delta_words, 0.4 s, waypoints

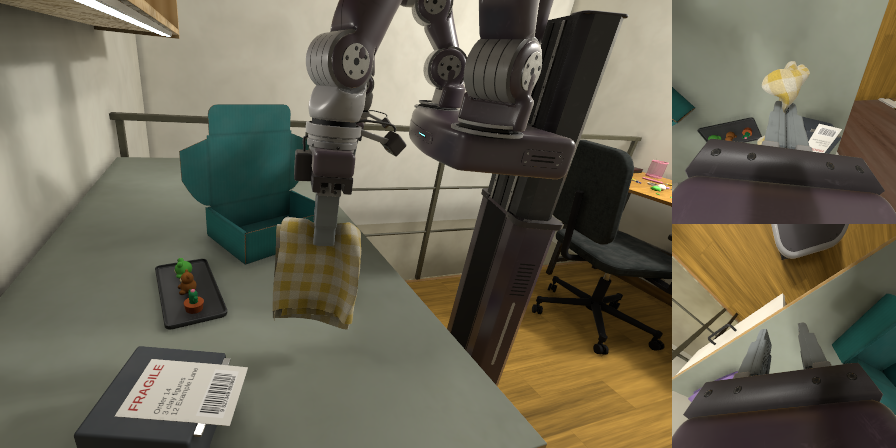R 65 263 1090, -6 100 0, -7 0 -100, 40. L 3 218 455, 0 100 -6, 11 -6 -99, 5. Base. Camera 413, 4 40 91, 100 -9 0

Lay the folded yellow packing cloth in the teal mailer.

R away 1 L left 76 up 62 away 136 tipnear 6 cw 22 tipleft 1 close 1 B500500500
